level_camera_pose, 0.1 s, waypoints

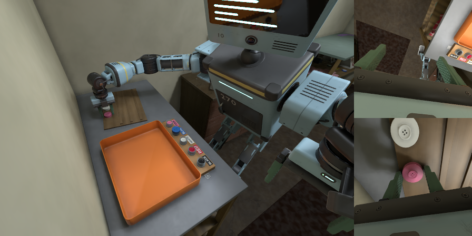R -385 604 735, 0 100 1, 87 0 49, 47. L 253 329 144, 0 100 -1, -62 1 78, 110. Base. Camera 628, 2 65 76, 100 -3 0
R404651434500600501587500549047 L563582286500600499438501578110 B500500500

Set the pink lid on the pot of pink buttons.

R404651434499600500587501549030 L563582286500600500438500578110
